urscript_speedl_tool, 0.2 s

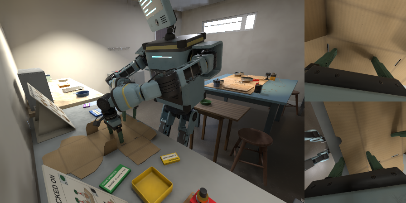R -165 424 806, -5 97 -25, -75 -20 -63, 65. L -215 440 638, 7 100 7, -68 0 73, 106. Base. Camera 455, -1 36 93, 100 4 0

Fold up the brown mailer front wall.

speedl(in_tool([0.006, 0.050, -0.066, -0.47, 0.23, 0.03]), a=5) # right
rq_move(107) # right
speedl(in_tool([0.000, 0.000, 0.000, 0.00, 0.00, 0.00]), a=5) # left
rq_move(8) # left
set_base([0.000, 0.000, 0.00])
